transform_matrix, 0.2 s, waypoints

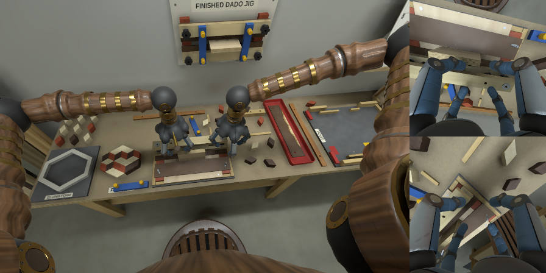R 504 -172 102, -1 0 -100, -100 3 1, 80, tips 0 -50 179, 49 0 179, 0 50 179, -50 0 179. L 524 69 111, 0 0 -100, -83 56 0, 79, tips 0 49 179, 50 0 178, 0 -50 179, -49 0 179. Base. Camera 108 -10 783, 55 -7 -83, -13 -99 0
right matrix: -0.030 -0.999 -0.013 0.504 -1.000 0.030 -0.002 -0.172 0.002 0.013 -1.000 0.102; gripper: 0.080; thumb: 0.000 -0.050 0.179; index: 0.049 0.000 0.179; middle: 0.000 0.050 0.179; ring: -0.050 0.000 0.179
left matrix: -0.564 -0.826 0.002 0.524 -0.826 0.564 -0.003 0.069 0.001 -0.003 -1.000 0.111; gripper: 0.079; thumb: 0.000 0.049 0.179; index: 0.050 0.000 0.178; middle: 0.000 -0.050 0.179; ring: -0.049 0.000 0.179
base: 0.000 0.000 0.000

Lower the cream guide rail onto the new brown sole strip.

right matrix: -0.394 -0.919 -0.006 0.533 -0.919 0.394 0.001 -0.155 0.001 0.006 -1.000 0.102; index: 0.050 0.000 0.179; middle: 0.000 0.049 0.179; ring: -0.049 0.000 0.179
left matrix: -0.828 -0.561 0.000 0.533 -0.561 0.828 -0.003 0.086 0.002 -0.003 -1.000 0.110; gripper: 0.080; index: 0.050 0.000 0.179
